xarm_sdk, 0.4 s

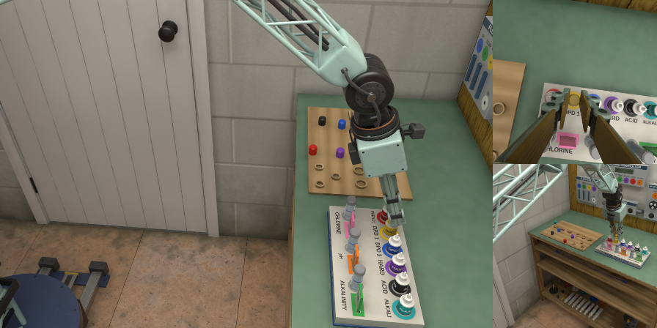R 1134 63 102, 35 0 -94, 1 -100 0, 21. Camera 887 -667 821, -9 76 -64, 99 11 0
arm.set_servo_cartesian([1134.5, 62.8, 101.6, 180.0, -20.2, 0.6])
arm.set_gripper_position(104)

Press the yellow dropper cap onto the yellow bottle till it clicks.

arm.set_servo_cartesian([1134.4, 62.8, 96.1, 179.9, -19.9, 0.6])
arm.set_gripper_position(176)
